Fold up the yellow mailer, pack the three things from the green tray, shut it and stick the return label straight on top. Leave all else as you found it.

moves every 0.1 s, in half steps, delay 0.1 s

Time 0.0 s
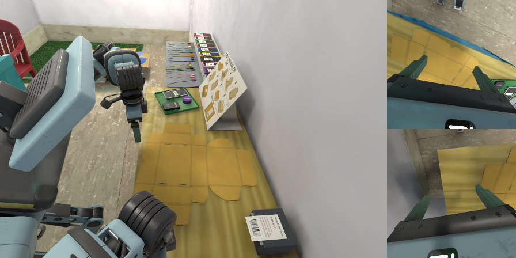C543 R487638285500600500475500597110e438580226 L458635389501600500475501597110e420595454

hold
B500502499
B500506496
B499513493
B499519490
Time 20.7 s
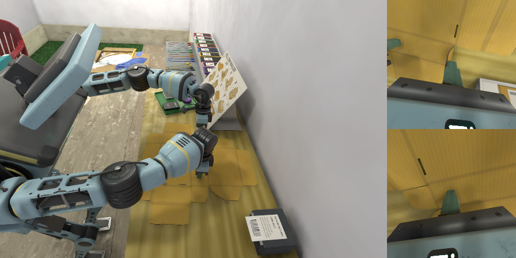C543 R520682372500600497501503600000e462623324 L520671416500597477501523597000e449618455

L501532449473500499500
L500540462480500501500
R500508500 L501542470
R500490492 L501538479497502500500
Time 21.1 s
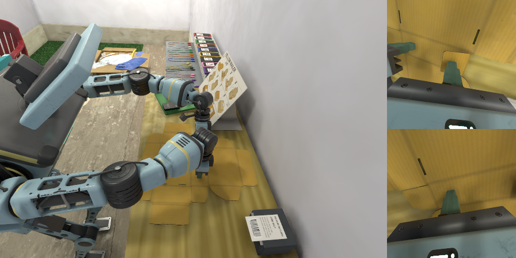C543 R520682372500600497501503600000e462623324 L520678409499594466501534594000e449625456

R502474477 L502530486
R503474448e501472446 L500516494
R499488422 L500506497e497498500
R500502407
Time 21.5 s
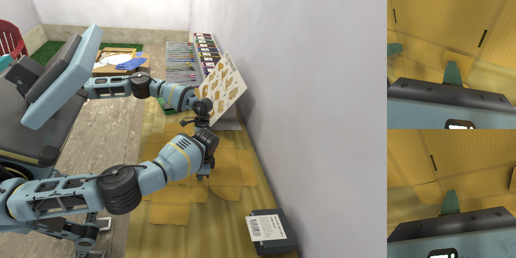C543 R520678362500600497501503600000e462618313 L520681407500594466502534594000e450626455

R502506405
R500512407
R500512418
R500518450
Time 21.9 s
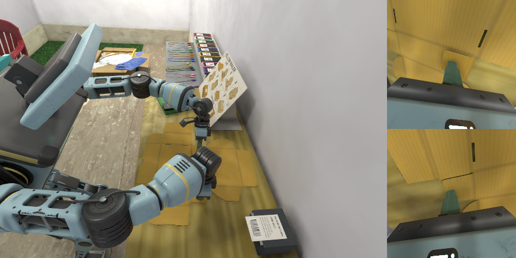C543 R520680342500600497501503600000e460618296 L520681407500594466502534594000e450626454

R500522486
R500516506
R502506510
R502502513
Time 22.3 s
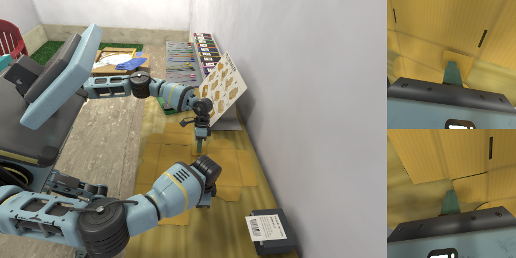C543 R520682340500600496502504600000e460619295 L520681407500594466502534594000e450626454

R502500516
R500494517
R500482514 L499506499499500501500
R500470514 L498506496
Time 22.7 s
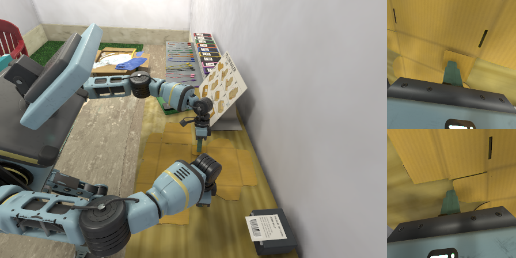C543 R520680341500600496502504600000e461618296 L520681408499594466502534594000e450626455

R500466517
R499464524
R501460531
R500462541508498500500
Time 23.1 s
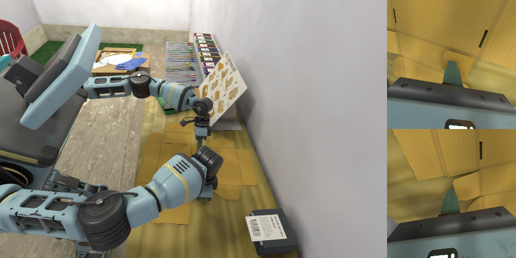C543 R520672345500600496502504600000e461615299 L520681408499594466502534594000e450626455

R500470552516498501500
R499482562523500499500
R499494571527500501500
R501500566530500501500
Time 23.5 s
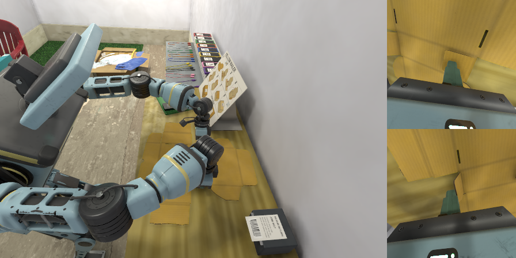C543 R520668356500600510501490599000e461615302 L520681407499594466502534594000e450626455

R500510564530500501500
R502524557528500499500
R501534551525500499500e503526497
R501540540518500501500
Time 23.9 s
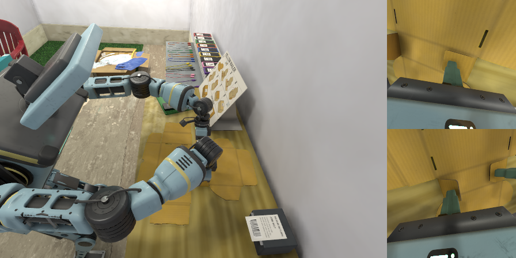C543 R520672368500595530501470595000e462621302 L520681407499594466502534594000e450626455

R499542530510500501500 L500500500
R499538521 L499474510506500500500
R500524511 L498442523511500500500
R500484494496500499500 L491420536516500498500
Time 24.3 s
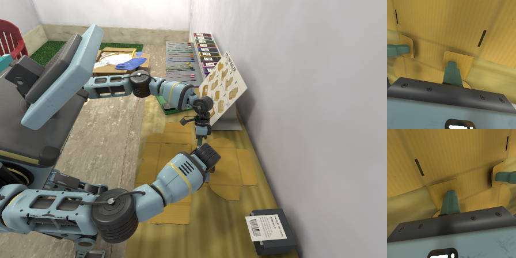C543 R520679373500594534501466594000e463625304 L520673410499596471502529596000e449622455

R498444479490500499500 L479422540518500501500
R492426468484500499500 L453446532521500501500
R485428464483500500500 L428472518521500501500
R463444454480500501500 L410496505518500501500e466456562
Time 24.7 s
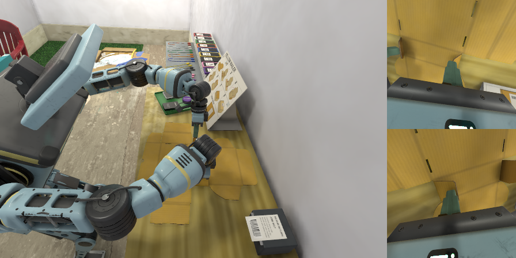C543 R519666367500597525501475597000e461616302 L511663416500599484502516599000e445612464

R433466445480500501500 L395514492516500501500
R411490440480500501500e474464420 L385526482516500501500
R396512441483500500500e469472416 L383530478516500501500
R389526445484500502500e469484422 L385532479514500502500
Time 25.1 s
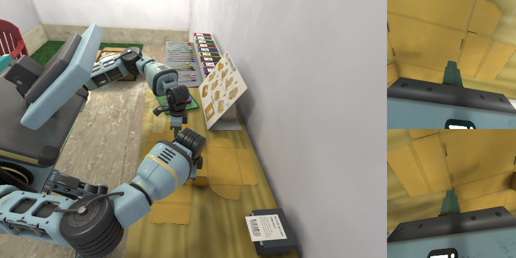C543 R501663355501599511501489599000e456608287 L487667413501600496502504600000e439605474

R388530444484500502500e468488429 L385536482514500502500
R389530445486500500500e467488436 L400546483511500500500
R388532447486500500500 L426562488
R400542458489500503500 L457562493501500501500
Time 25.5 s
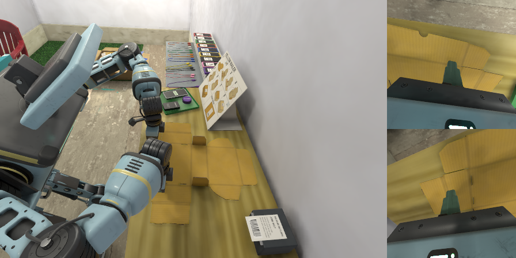C543 R476669344501600500501500600000e449606273 L466678409501600504502496600000e438604476

R419562475 L484548499
R445566489497500503500 L497528500
R474550498 L500514500
R494528503
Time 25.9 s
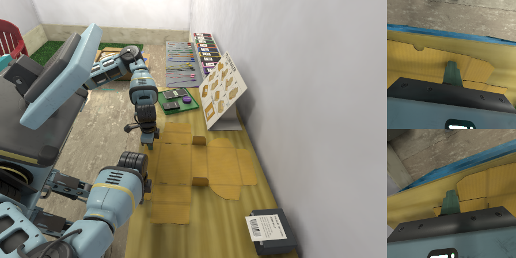C543 R464681340500600497502503600000e448611269 L464683409501600504502496600000e438606476

hold
R501502501
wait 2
R502502504500498500500e502492507
R502502510
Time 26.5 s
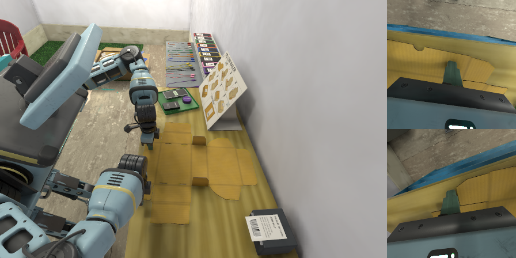C543 R464682341500600497501503600000e449611269 L464683409501600504502496600000e438606476

R502500513
R503500511
R503492508
R503482508
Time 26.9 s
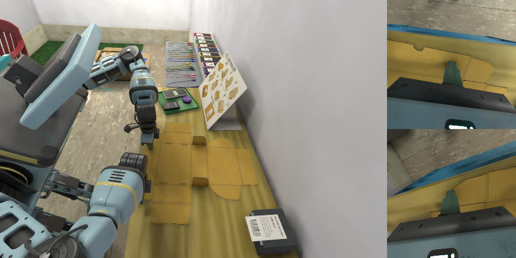C543 R464682342499600496501504600000e449610271 L464683409501600504502496600000e438606476

R503472511
R502466516
R503462523
R502462530
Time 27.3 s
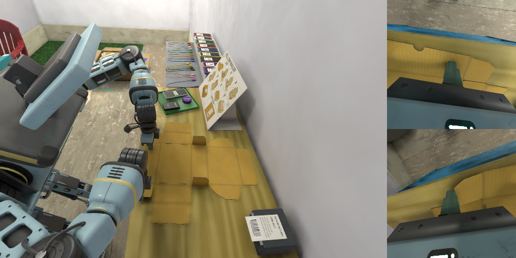C543 R464676343499600496501504600000e449607272 L464683409501600504502496600000e438606476

R503464541508500500500
R501470551517500500500
R502482559523500499500e505498510
R502494565525500499500e506502508
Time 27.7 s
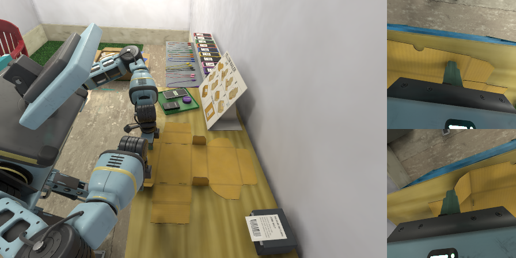C543 R464668353499600505501495600000e450605276 L464683409501600504502496600000e438606476

R502498565528500499500
R502510562530500501500
R502524557530500501500
R501534551528500499500
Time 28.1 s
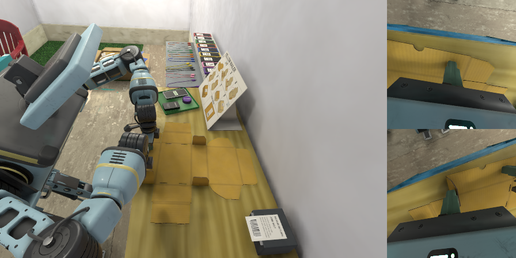C543 R464670366500597525501475597000e452610277 L464683409501600504502496600000e438606476

R501540540520500499500
R501540528 L501510499
R501538520503500500500e510512518 L506492505
R500530514 L509474517499500501500
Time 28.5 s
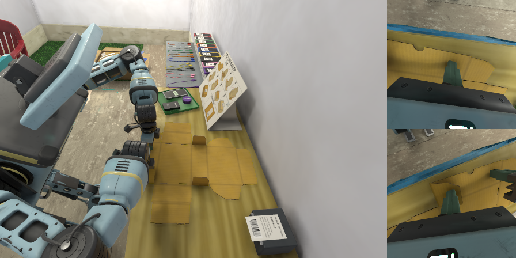C543 R464677373500594534501466594000e455616279 L464683409500600504502496600000e438606476

R499516507 L508472546
L505488576
L504502592
R500506500 L503506593e451508564
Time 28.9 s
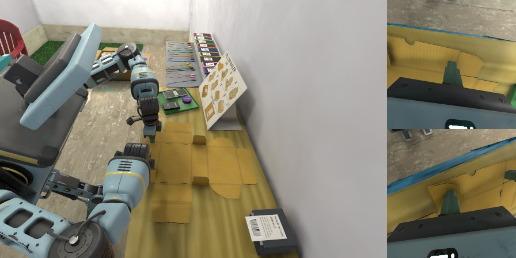C543 R464680374501594535501465594000e455616280 L466679421500600503501497600000e431607488

L501508592
L502512585
L501520551
L500522514
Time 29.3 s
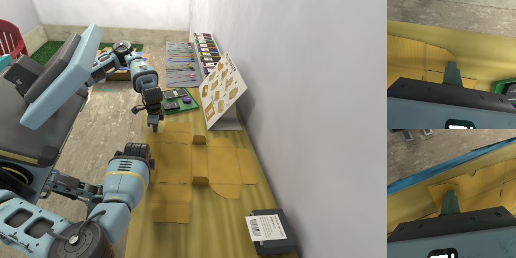C543 R464680374500594534501466594000e455616280 L466682440500600503502497600000e422610498

L500514494
L501506490
L500500489
L501498487
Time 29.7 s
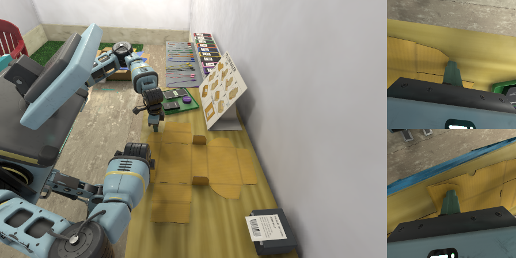C543 R464680374500594534501465594000e455616280 L466684440500600504501496600000e423611498

L501492487
L501482487
L500472486
L500466483e500478492
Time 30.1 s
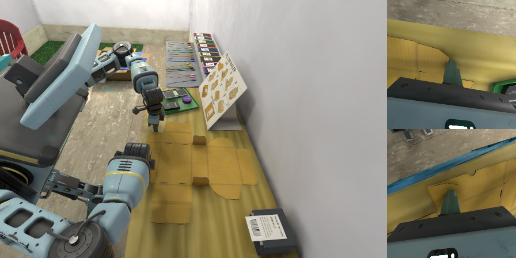C543 R465680374500594534501466594000e455616280 L466680438500600505501495600000e423609497

L499462477
L501462470
L500466459492500500500
L501470449484500499500
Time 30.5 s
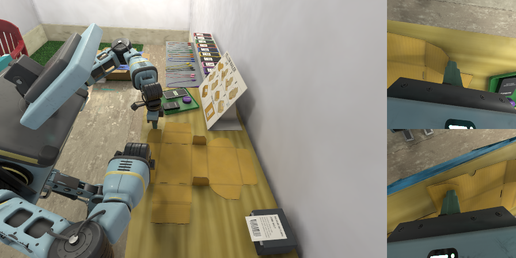C543 R464680374501594534501466594000e455616280 L466673435500600504501496600000e424604494

R499506504 L500480439476500499500
L499492434472502501500
L500500436472500501500e508512497
L500510439472500501500e508518500
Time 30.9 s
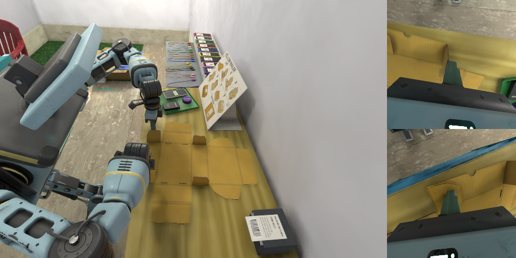C543 R464680374501594534501466594000e455616280 L466669421500599485501515599000e426606493

L500524442472500501500e510526501
L501534449473500499500
L500540462480500501500
R500500500 L499540472489500500500
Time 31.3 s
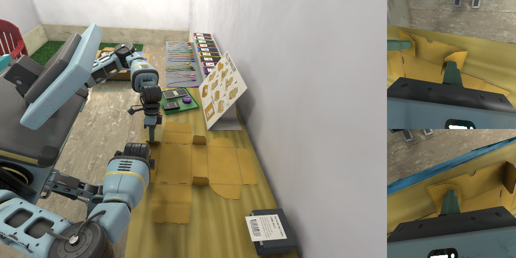C543 R464680374501594534501466594000e455616280 L465675410499595467501533595000e428612493

R500472489496500502500 L501536479
R502438474489500500500 L500524489500500500500
R513416460482500499500 L500482506506500500500
R528416455477500501510e484446502 L499442521511500497510
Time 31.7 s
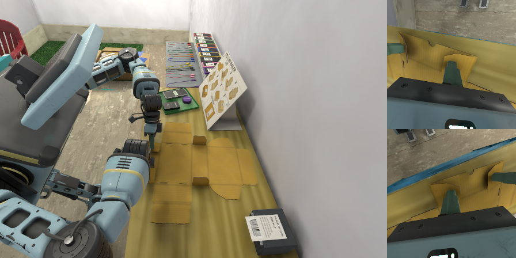C543 R465671370500596529501471596000e453610279 L465680407499594466501534594000e430614492

R564436464477500501508e495460520 L501430525515498487507e480446503
R600460476479500499508e510478542 L499440524518498475508e475444504
R621482491480500501500e522496562 L502450521519498466500
R627496499483500500514e526506574 L503460523520496458514
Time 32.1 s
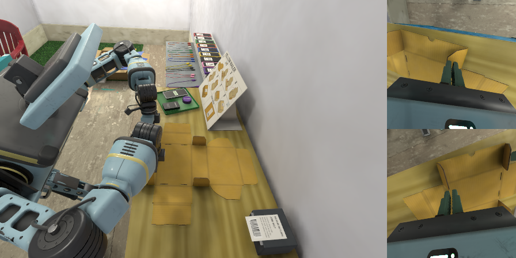C543 R481659363500599514501486599013e454604287 L465666412512597477504522597011e424603493

R623506498487500502500e526514577 L511476527523494455500e486484506
R614510492489500503505e522520579 L514492529524492460506e499500501
R602516489489500503500e519522579 L515504525519492468500
R586516488490500505500 L513506518513494477500
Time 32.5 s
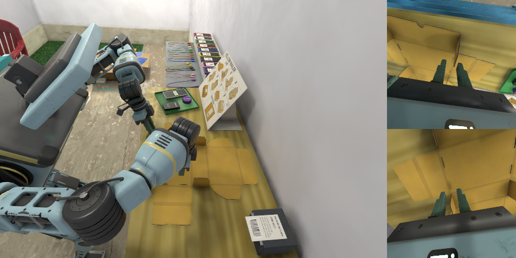C543 R509660362496600503501497600025e459608303 L468662418544589496503504600026e423600493

R559516490493500504500 L507506513508498486500
R527512495
R507508498
R501504499
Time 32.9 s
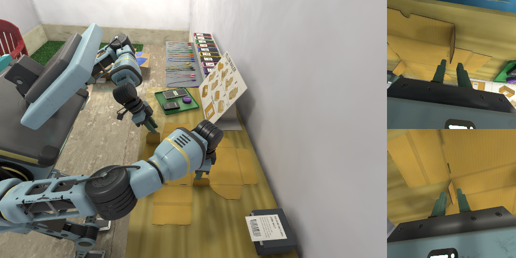C543 R517662361494600501501500600025e461611311 L469663420550586499502500600026e423600493

hold
R501500501 L500502500
hold
L500500500500500500497
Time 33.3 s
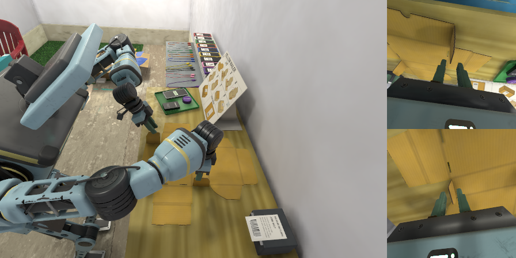C543 R517662360494600500501500600025e461611311 L469663420550587499502500600026e423600493

R503506500499498507500 L500508497500498500497
R507514498499496518500 L500520494500496500500
R507524498501496523494 L500530494500496500496
R503528503 L500530494
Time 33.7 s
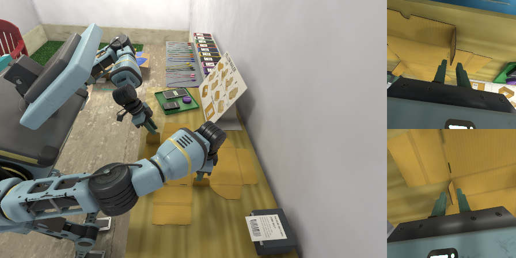C543 R518664360486599500499500600024e462616320 L469666419550587500500500600019e425601491

R500532503500500503495 L500530494500500500496
R500532503 L500532494
R500528503500500500494 L498528496500500500493
hold
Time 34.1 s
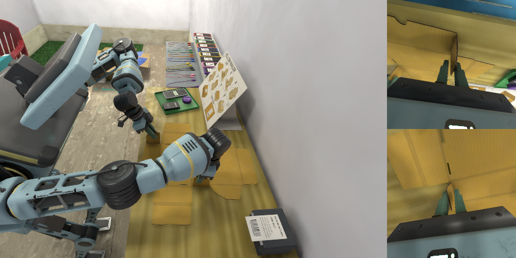C543 R518672361482598500499499600007e462620321 L469673418550587500499500600007e428605490

R500504500 L500502500
hold
R500500500500500500493 L500500500500500500493
hold
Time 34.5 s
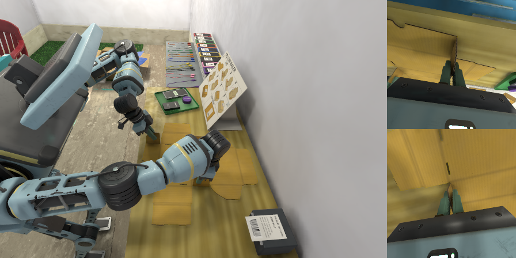C543 R518672361482598500499499600002e462620321 L469673418550586500499500600003e428605490

hold
hold
R500498500500500494500 L503500500500500506500
R497498500500500486500 L506498500500500517500
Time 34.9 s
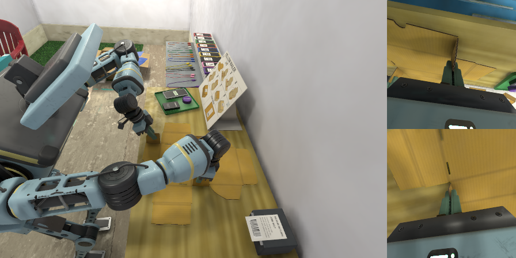C543 R518672361485599500499500600002e462619320 L469673418547588500499500600002e428605490

R493496499499500477500 L510496501501500528500
R489496497500500467500 L514494500501500537500e509490484
R489494497500500462500 L517494500500500541500e515494478
R486496498502498458500 L518496498498500545500e523504472
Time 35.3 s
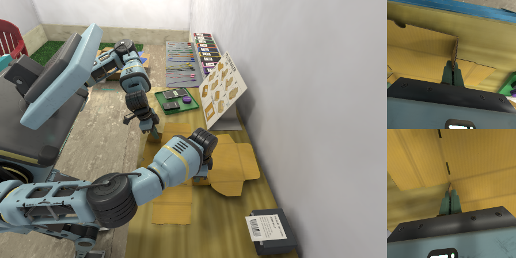C543 R516671361506600500500500600002e461613305 L472672418525597500500500600002e430604487

R484496499502498455500 L520496499500500550500
R483498498500498456500 L520498499499500551500
R484498499500498459500 L518500498499498551500
R483500500502498458500 L520504499500498550500
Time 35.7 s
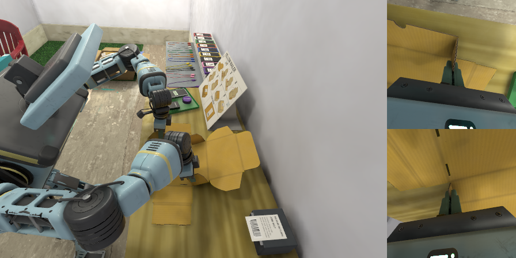C543 R512671361538593500500500600002e457606294 L476672418488599500500500600002e437608479

R483500500502498458500e487476479 L518504498500500547500
R487500502501498473500 L513502498499500530500
hold
hold
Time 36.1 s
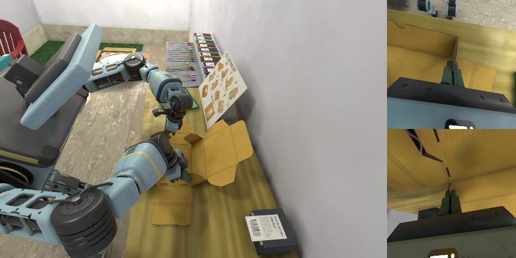C543 R510671361556583500500500600002e456603291 L479672418465594500500500600002e443613470

hold
R497500503501498501507 L504500498500498497507
R493504502500498506500 L507502498500498494500
R484508502500498514500 L516508498498498490500
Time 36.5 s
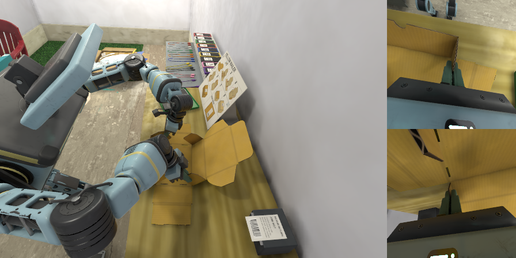C543 R509671360555584500500500600002e456603291 L479672418466594501500499600003e443612470

R475514504501498523500 L525514499498498484500
R468522505501496528507 L530520498499498480507
R465528508501496534500 L531522496498498479500
R465532508501496537507 L528522496498498479500e495496509
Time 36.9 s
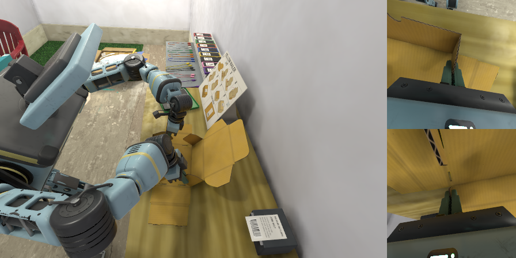C543 R505673360541591500501500600003e456605291 L483675418475597501501499600004e443613470

R468534508501496534500 L527522498498496479500
R473530508501496528500 L524520498498496482500
R479526508503496523500 L520518497497498486512
R485520508503496517500 L514510497498498490500
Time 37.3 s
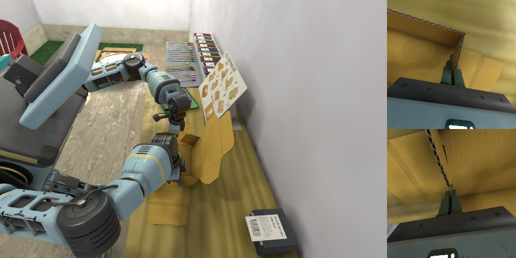C543 R500677361524597501499499600003e457608292 L487678418485599500501500600016e442613471

L506490500500498494506
L506450500498498493500
L508420500500496492512
L506418500501478490500
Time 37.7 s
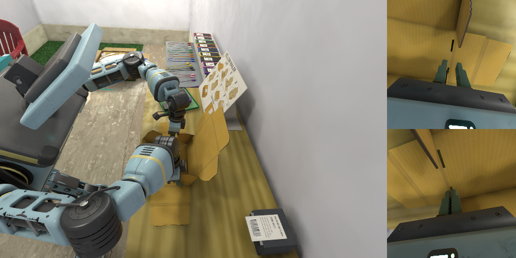C543 R499678361522598501499500600002e457608292 L489667418491600500497500600034e441608472

L500438500503454491516e482456505
L493458502504432493500e479458508
L487472502504416493520e480464509
L484482502504410493500e479468511
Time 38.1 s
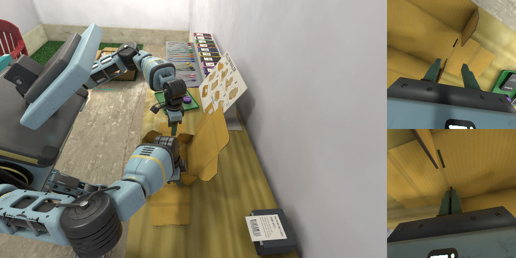C543 R499678361522598501499500600002e457608292 L487659418497600499454499589064e437600474

L483488500503410494525e482472508
L479494502501408496500e480474509
L476500502500408494528e481480515
L475504501498408496500e486496520
